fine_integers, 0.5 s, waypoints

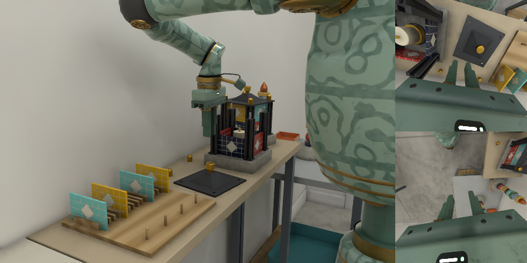R 361 -347 372, 1 0 -100, 78 62 1, 34. L 436 155 127, 0 -1 -100, -46 89 -1, 18. Base. Camera -383 701 379, 82 -51 -25, -53 -85 0
36116,-34701,37163,13563,28222,115,3443,43648,15503,12658,7458,-30455,214,1781,0,0,0

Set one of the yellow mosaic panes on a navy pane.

36096,-34718,37172,13561,28216,107,3443,40546,34502,9622,7583,-30457,112,1781,1,11,-6
